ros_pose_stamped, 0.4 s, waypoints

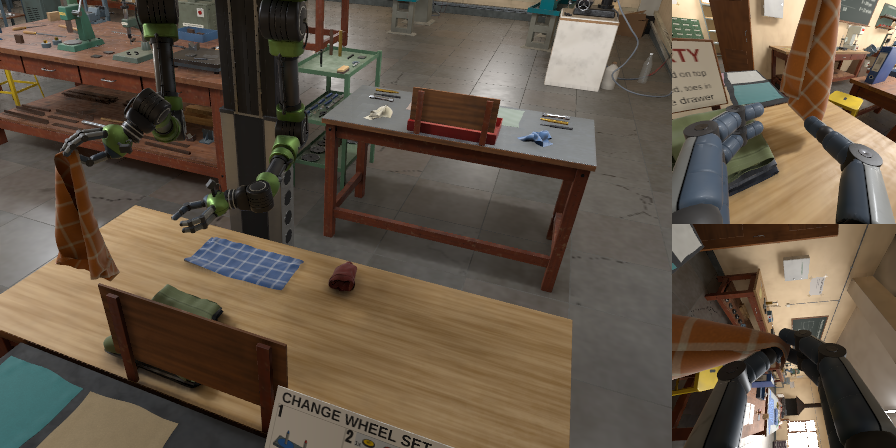R 656 -88 1282, 88 -48 0, 0 0 100, 0, tips 0 -3 145, 12 3 148, -12 4 147. L 498 92 1038, 85 -50 -18, -51 -86 -1, 45, tips 0 31 145, 12 -30 146, -12 -30 147. Base. Camera 1525 941 1832, -80 -29 -53, -36 93 3
right_pose: {position: {x: 0.6563, y: -0.0878, z: 1.2818}, orientation: {x: 0.607, y: 0.363, z: 0.359, w: 0.609}}
right_gripper: {position: 0.0000}
right_thumb: {thumb_x: 0.0000, thumb_y: -0.0031, thumb_z: 0.1448}
right_index: {index_x: 0.0115, index_y: 0.0031, index_z: 0.1476}
right_middle: {middle_x: -0.0115, middle_y: 0.0036, middle_z: 0.1466}
left_pose: {position: {x: 0.4985, y: 0.0920, z: 1.0383}, orientation: {x: 0.740, y: -0.206, z: 0.619, w: 0.163}}
left_gripper: {position: 0.0445}
left_thumb: {thumb_x: 0.0000, thumb_y: 0.0313, thumb_z: 0.1454}
left_index: {index_x: 0.0115, index_y: -0.0301, index_z: 0.1463}
left_middle: {middle_x: -0.0115, middle_y: -0.0305, middle_z: 0.1469}
base: {forward: 0.0000, left: 0.0000, turn_left: 0.000}

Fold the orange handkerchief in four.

right_pose: {position: {x: 0.6589, y: -0.0849, z: 1.2902}, orientation: {x: 0.606, y: 0.355, z: 0.359, w: 0.614}}
right_gripper: {position: 0.0005}
right_thumb: {thumb_x: 0.0000, thumb_y: 0.0250, thumb_z: 0.1266}
right_index: {index_x: 0.0115, index_y: -0.0222, index_z: 0.1326}
right_middle: {middle_x: -0.0115, middle_y: -0.0198, middle_z: 0.1334}
left_pose: {position: {x: 0.4984, y: 0.0897, z: 1.0398}, orientation: {x: 0.739, y: -0.199, z: 0.622, w: 0.169}}
left_gripper: {position: 0.0444}
left_thumb: {thumb_x: 0.0000, thumb_y: 0.0309, thumb_z: 0.1454}
left_index: {index_x: 0.0115, index_y: -0.0300, index_z: 0.1461}
left_middle: {middle_x: -0.0115, middle_y: -0.0301, middle_z: 0.1468}
base: {forward: 0.0001, left: 0.0000, turn_left: 0.000}
